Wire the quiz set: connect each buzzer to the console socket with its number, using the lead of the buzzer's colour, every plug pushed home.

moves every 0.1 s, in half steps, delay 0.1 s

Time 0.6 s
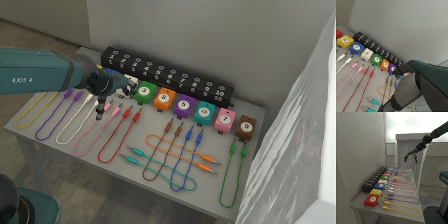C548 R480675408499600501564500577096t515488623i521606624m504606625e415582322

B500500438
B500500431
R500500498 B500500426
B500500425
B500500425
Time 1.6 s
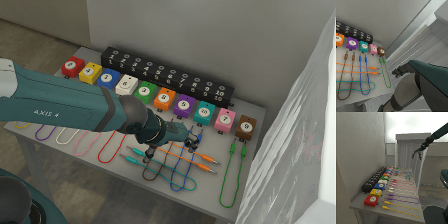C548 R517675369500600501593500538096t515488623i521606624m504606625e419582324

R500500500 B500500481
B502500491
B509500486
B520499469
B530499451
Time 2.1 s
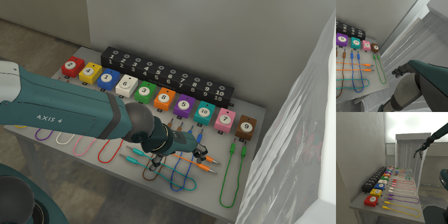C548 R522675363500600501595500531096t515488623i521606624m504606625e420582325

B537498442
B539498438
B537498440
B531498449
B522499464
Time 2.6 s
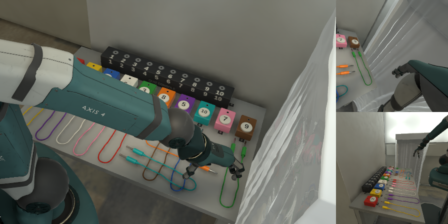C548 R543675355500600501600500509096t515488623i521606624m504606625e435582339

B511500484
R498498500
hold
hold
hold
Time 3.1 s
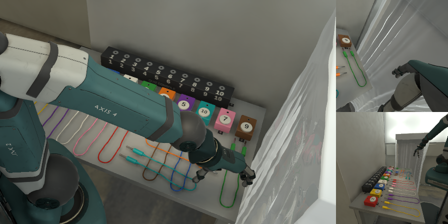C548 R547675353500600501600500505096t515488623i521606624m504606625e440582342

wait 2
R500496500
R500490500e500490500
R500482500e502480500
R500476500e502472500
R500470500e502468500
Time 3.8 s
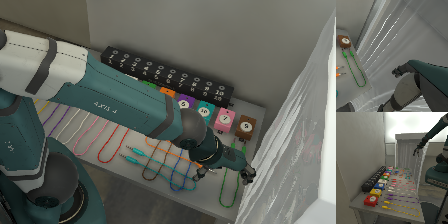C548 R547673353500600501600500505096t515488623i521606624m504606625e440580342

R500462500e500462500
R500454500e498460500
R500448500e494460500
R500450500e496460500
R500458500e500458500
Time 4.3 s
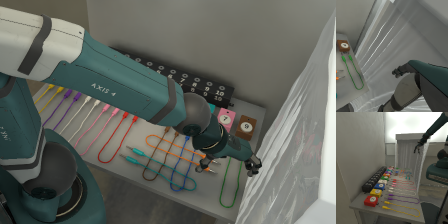C548 R547662353500600501600500505096t515488623i521606624m504606625e439571342

R500458500e500458500
R500456500e500458500
R500456500e500458500
R500460500e502458500
R502460500e502458500
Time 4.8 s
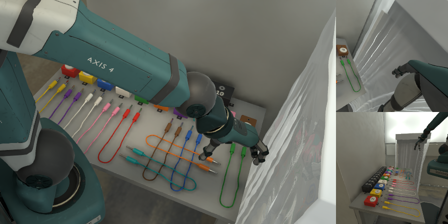C548 R547650353500600501600500505096t515488623i521606624m504606625e439559342

R500460500e502458500
R500458500e500458500
R500460500e500458500
R500458500e500460500
R500458500e500460500
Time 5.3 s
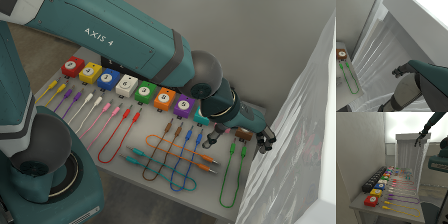C548 R547638353500600501600500505096t515488623i521606624m504606625e439548342

R500458500e500458500
R500458500e500458500
R500460500e500458500
R500462500e502458500
R500458500e500458500
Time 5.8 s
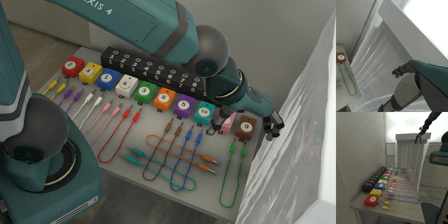C548 R547627353500600501600500505096t515488623i521606624m504606625e439536342

R500456500e500458500
R500456500e500458500
R500458500e500458500
R500458500e500458500
R500460500e502458500
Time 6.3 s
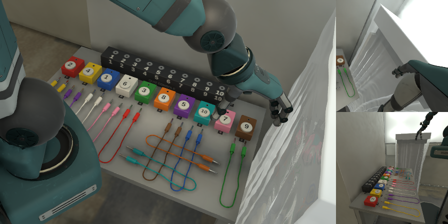C548 R547616353500600501600500505096t515488623i521606624m504606625e439525342

R500460500e502458500
R500460500e502458500
R500458500e500458500
R500456500e500458500
R500456500e500458500
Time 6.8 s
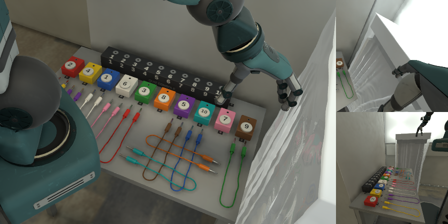C548 R547605353500600501600500505096t515488623i521606624m504606625e439514342

R500462500e502458500
R500468500e506458500
R500474500e506462500
R500482500e504476500
hold
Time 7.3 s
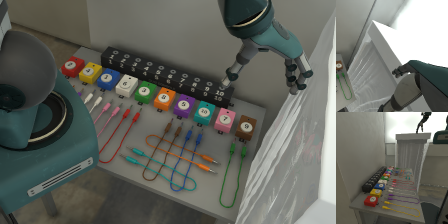C548 R547595353500600501600500505096t515488623i521606624m504606625e440502342

R500496500
hold
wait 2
Rm500499500
Ri498500500m500485500
Ri496500500m500453485
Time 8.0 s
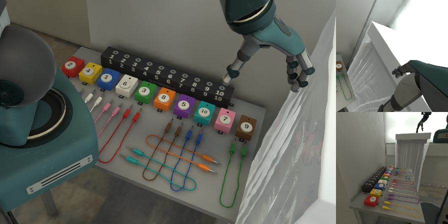C548 R547594353500600501600500505096t515488623i521606624m504606625e440501342

Ri495500500m501445465
Rm502457453
Ri498500500m502481463
hold
hold
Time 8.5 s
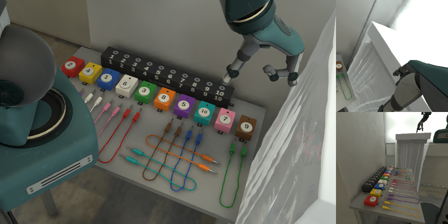C548 R547594353500600501600500505072t515488623i516604624m506545581e440501342

hold
R503516514500496500500t500511501i499489501
R507536528500492500500
R512554543500488500500t500515501i500487501
R515566555500484500500t500512500i500487500
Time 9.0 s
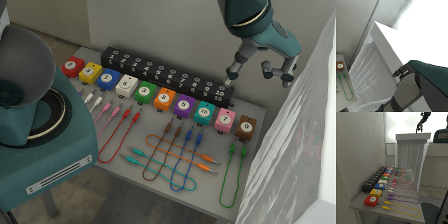C548 R548597355500600501600500508059t515496624i515596625m506543575e443501342

R515578567500482498500t500513500i500487500
R514586575502482498500t500513500i500488500
R510592580502482498500t500512500i500488500
R506596580502480498500t500510500i500488500
R500598576502482498500t500509500i500488500
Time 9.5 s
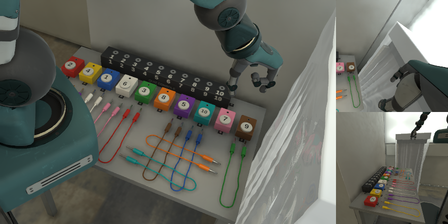C548 R552619372500600501597500523031t515515625i515578625m506543574e466502347

R492598575502482498500t500509500i500495500
R481598569502482498500t500508500i500495500
R473600565502482498500t501506498i501491498m500500499
R463602562502482498500t500503500i500497500m500501500
R455600556502484498500t500507498i501492498m500500499
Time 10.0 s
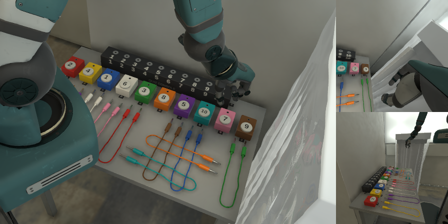C548 R549645390501600501592499539013t515527624i515566625m506543574e491512360

R442598547502484498500t499500501i499503501m500500501
R434594539502482498500t500505499i500495499m500500499
R425590532502482498500t500497501i499504501m500500501
R417586526502482498500
R413584520502482500500
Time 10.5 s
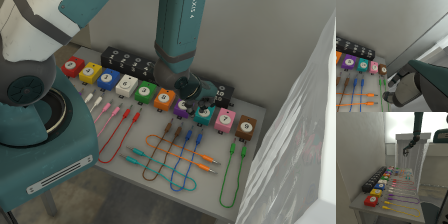C548 R533671401502600502584497554006t515531624i516561625m506544574e507532379

R411582518502482500500
R411580516502480500500
R411580514502478500500
R417582514502478500500
R425586514502480500500
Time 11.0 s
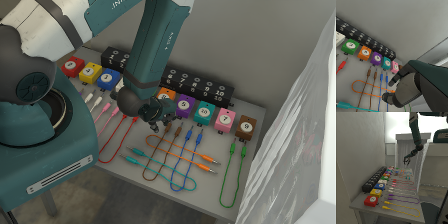C548 R510694405502600504573496568011t515528624i515565625m506544575e509558399

R442582511502484500500
R462576506502490500500
R480562503500494500500
R490548502
R496526502
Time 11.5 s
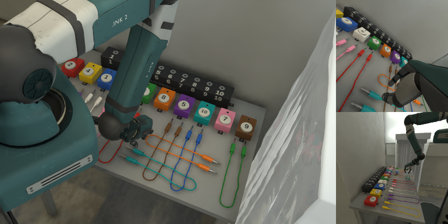C548 R497715407502600505563495577011t515528624i515565625m506544575e504584410

hold
hold
hold
R502516500
R502534502
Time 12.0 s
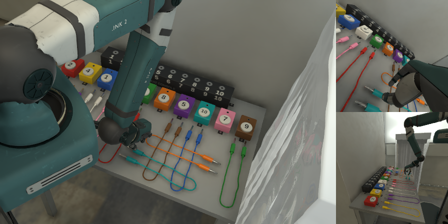C548 R497718407502600505563495577011t515528624i515565625m506544575e504587410

R502546502
R502548502
R500538500
R500528500
R500514500
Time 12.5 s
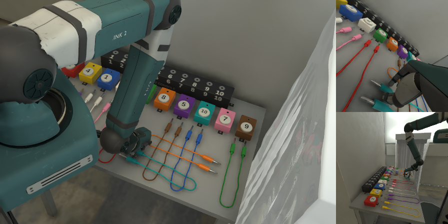C548 R497730408502600505563495577011t515528624i515565625m506544575e504597409

hold
hold
R502502498510520509500t500501500i500499500
R504500496521538519500t500505499i501495499m500500499
R504502494527544521500t501511497i501490497m500500497
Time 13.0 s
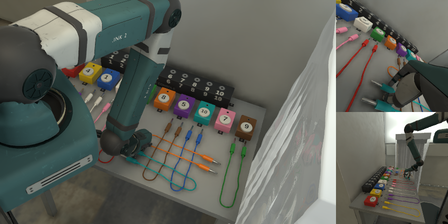C548 R497730408497599510571495571010t515529624i515564625m506544575e504599409

R504502494529542521500t501515496i502486496
R502500494529540519500t501510497i501491497m500500497
R502502492531538516500m500500497
R502502492531534512500t501508498m500500497
R500502494533530510500t500507498i501493498m500500497
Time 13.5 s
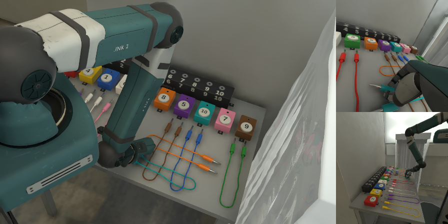C548 R497730407489591539592495538003t515534623i516559624m507544570e506606405

R500504494532528508500t500506499i501494499m500500497
R500506492532524508500t501505499i501495499m500500497
R498506492532522506500i501496499m500500497
R500508494532518504500t500502500i500497499m500500497
R500506496520512501500t500501500i500499499m500501499
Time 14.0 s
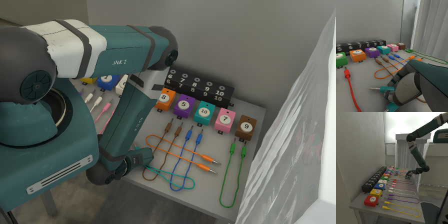C548 R497731407495575566599495514003t515534623i516560625m507544566e504619401

Rt499499500m500500501
R500502500500500500500i500499500m500500503
Rt499498500i500500501m500499504
Rt499500500i500497500m500500502
Ri500498499m499500500
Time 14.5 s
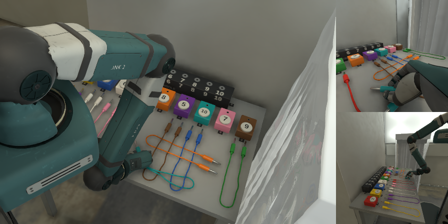C548 R497731407497570571599495510004t516534623i516562625m507544568e503623400

Rt500500501i500500499m500500498
Rt500499500m500500498
R502504500
Rt500499500
hold
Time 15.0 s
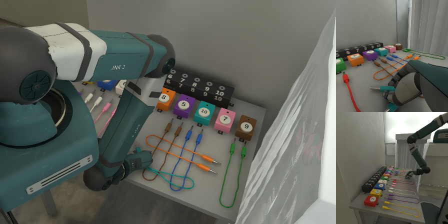C548 R497731407497571571599495510005t517534623i516562625m507544566e503623400

hold
Rt498499500
hold
hold
Rt497496501i499502501m500500506
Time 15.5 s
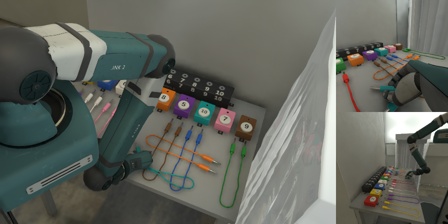C548 R497731407497571571599495510005t517533623i516562625m507544566e503623400

Rt498503499i500496499m500500507
Rt499509498i501490497m500500503
Rt500514496i503485495m500500497
Ri502488496m500500497
Ri502488496m500500497
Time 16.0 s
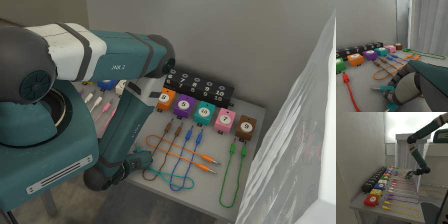C548 R497731407497571571599495510002t517535623i516560624m507544569e503623400

Rt499513496m500500497
hold
Rm500500497
hold
R502486500i502487496m500500497
R502464500
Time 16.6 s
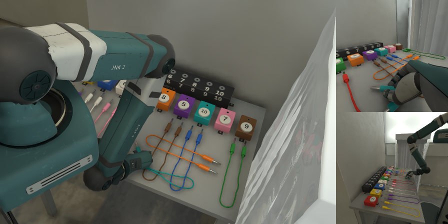C548 R497731407497571571599495510002t518535623i516560624m507544565e503623400

R506438500496498494500
R512418497489494487500t501514495i502486495m500501499
R533414488481492477500
R561420479474496469500
R581440470468498466500
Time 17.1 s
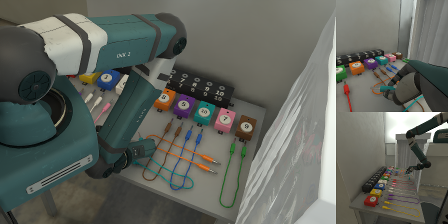C548 R501714405501576565598486514002t517536623i516560625m507544563e510608401

R590462465464496466500
R595476473460492464500
R593484483458488466500
R585488512458478466500
R572490546456466466500
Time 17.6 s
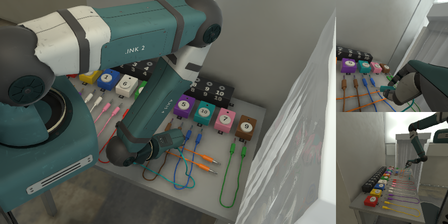C548 R526704398525589537588463529002t517536623i516560625m507545563e523590389

R556492575456458466500
R541494590458454466500
R531496597460454464500
R529496601460454462500
R529498605460456462500
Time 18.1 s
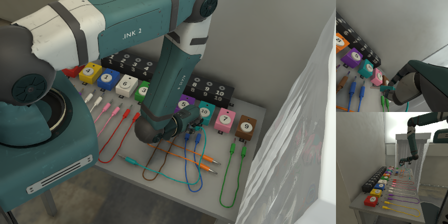C548 R541703416546587515555459573002t517536623i516560625m507545563e518581396

R532498611462458462500
R534498612468462464500
R534500612472466467500
R531506601481476477500
R528512585491486488500
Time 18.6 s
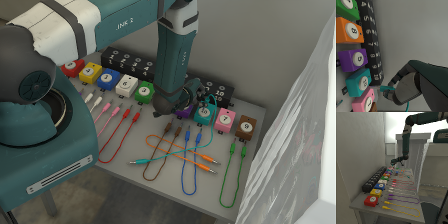C548 R551702445570571510510476596002t517536623i516560625m507545563e509581405

R519524557498492496500
R507536530
R501528512
R498512504
R498502500500500500500
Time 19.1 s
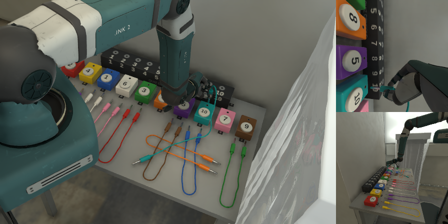C548 R556708459573567513502480598002t517536623i516560625m507545563e507590408

hold
hold
R500504500498500502500
R500508500494500504500
R500512500494500504500
